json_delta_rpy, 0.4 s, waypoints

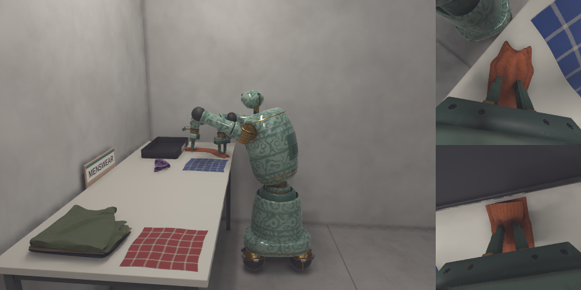R 655 91 798, 13 6 -99, 45 -90 1, 21. L 392 96 797, -1 1 -100, 55 83 0, 28. Base. Camera -699 2026 1436, 49 -84 -25, -86 -50 0

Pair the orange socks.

{"right": {"position": {"x": -0.2, "y": 0.1, "z": -0.8}, "rotation": {"roll": 0.1, "pitch": 0.0, "yaw": 0.0}, "grip": 0.26}, "left": {"position": {"x": -0.2, "y": -0.1, "z": -0.6}, "rotation": {"roll": 0.0, "pitch": -0.1, "yaw": 0.1}, "grip": 0.26}, "base": {"forward": 0.0, "left": -0.2, "turn_left": 0.0}}
